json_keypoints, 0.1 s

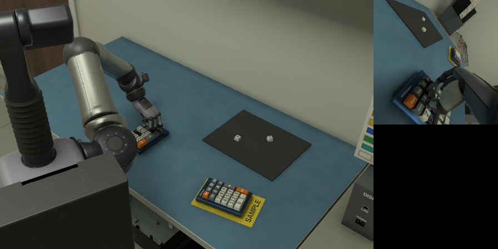R 393 -398 841, 0 0 -100, -94 -34 0, 5, tips 15 25 90, 15 50 92, 6 37 57, -8 34 52. Base. Camera -682 65 1787, 68 -38 -62, -48 -88 1
{"arm": {"points": [392.7, -397.9, 960.8, 404.6, -393.8, 840.8, 380.9, -402.5, 840.8], "thumb": [14.8, 25.5, 90.2], "index": [15.0, 50.0, 91.9], "middle": [5.6, 36.7, 57.4], "ring": [-8.4, 34.1, 51.7]}, "base": [0.0, 0.0, 0.000]}

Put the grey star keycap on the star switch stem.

{"arm": {"points": [392.2, -397.1, 955.7, 402.7, -392.9, 835.7, 381.6, -401.5, 835.7], "thumb": [13.8, 27.0, 90.2], "index": [15.9, 46.7, 90.2], "middle": [5.6, 36.7, 58.2], "ring": [-8.4, 34.0, 51.6]}}
